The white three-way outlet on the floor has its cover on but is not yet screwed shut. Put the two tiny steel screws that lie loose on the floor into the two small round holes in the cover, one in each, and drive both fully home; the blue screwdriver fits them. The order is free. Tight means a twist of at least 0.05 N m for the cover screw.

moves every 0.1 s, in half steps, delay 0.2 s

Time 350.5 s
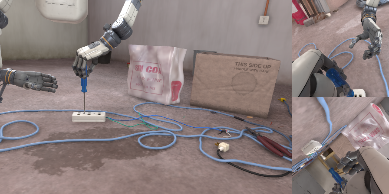C515 R406554446584498446553528580050t515514624i521579625m504579625r488580622l473582609e336489483 L443536444478596520588510547010t516466623i520442626m503440624r487448622l472445609e484450495

L499488503502480499500
L499492503501442497500
L499496503501420497500
L499496503499410498500
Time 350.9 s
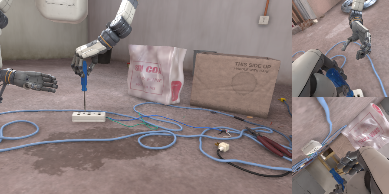C515 R406554446584498446553528580050t515514624i521579625m504579625r488580622l473582609e336489483 L443534444480596522590509543010t515466623i521442626m503439624r487448622l472445609e479451491

L500496504500404500500
L497498504498402501500
L496498502498404501500
L499498503499402498500e503526519
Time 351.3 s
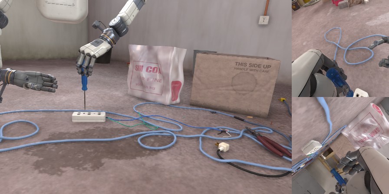C515 R406554446584498445553528580050t515514624i521579625m504579625r488580622l473582609e336489483 L443534445471596505543508590010t515466623i521442626m503439624r487448622l472445609e492444503

L502500504501400497500
L503504505502400499500
L501502502499400498500
L498500501501400497500e441560455
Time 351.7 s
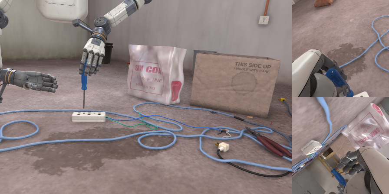C515 R406554446584498445553528580050t515514624i521579625m504579625r488580622l473582609e336489483 L442534445475596484470508595010t515466623i521442626m503439624r487448622l472445609e493448507

L497500499501398497500
L498502496499396498500e413560450
L497504495499392498500
L497500495499392498500
